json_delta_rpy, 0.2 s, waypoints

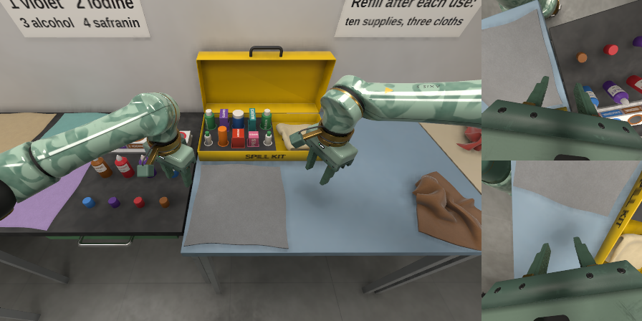R 468 -199 131, -1 -1 -100, 89 45 -1, 46. L 470 165 107, 1 0 -100, 46 89 1, 50. Base. Head 0 49. Camera 130 0 564, 66 0 -75, 0 -100 0

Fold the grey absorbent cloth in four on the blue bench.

{"right": {"position": {"x": 9.6, "y": 10.7, "z": -6.8}, "rotation": {"roll": 0.1, "pitch": -0.5, "yaw": 1.3}}, "left": {"position": {"x": 8.0, "y": -7.8, "z": -2.1}, "rotation": {"roll": -0.1, "pitch": 0.1, "yaw": -8.8}, "grip": 0.44}, "head": {"pan": -0.9, "tilt": -0.1}}
